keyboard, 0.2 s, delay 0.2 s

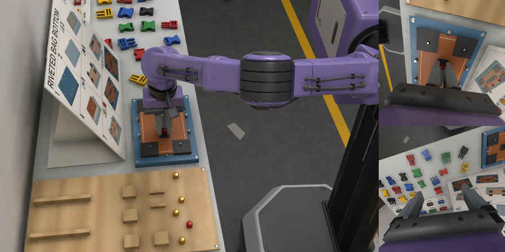R -140 744 1304, 0 100 0, 4 0 -100, 94. L -57 955 942, 0 100 0, -99 0 -11, 14. Base. Camera 1848, 1 71 70, 100 -1 0

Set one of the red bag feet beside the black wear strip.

L> z15
